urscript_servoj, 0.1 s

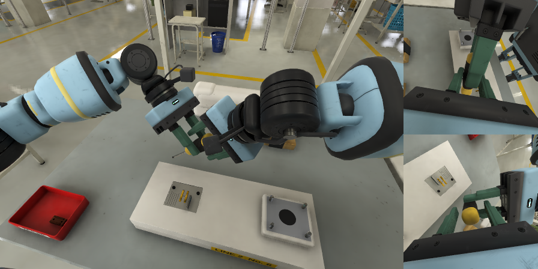R joints 113 30 -87 120 -108 58 -54, 444 33 223, 32 56 -76, 38 66 65, 60. L joints 97 33 -71 92 121 -81 118, 450 43 212, -37 -63 -69, -87 50 1, 33. Torso joints 460. Base. Head 6 45. Camera 162 9 530, 71 7 -70, 10 -99 0
servoj([1.9668, 0.5188, -1.5170, 2.0932, -1.8880, 1.0207, -0.9358]) # right
rq_move(116) # right
servoj([1.6998, 0.5706, -1.2389, 1.6081, 2.1146, -1.4064, 2.0623]) # left
rq_move(180) # left
set_torso([0.460])
set_base([0.000, 0.000, 0.0000])
set_head([0.1005, 0.7785])

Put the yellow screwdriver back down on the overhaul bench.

servoj([2.0104, 0.5855, -1.4721, 2.1531, -1.8080, 1.0541, -0.9522]) # right
rq_move(202) # left
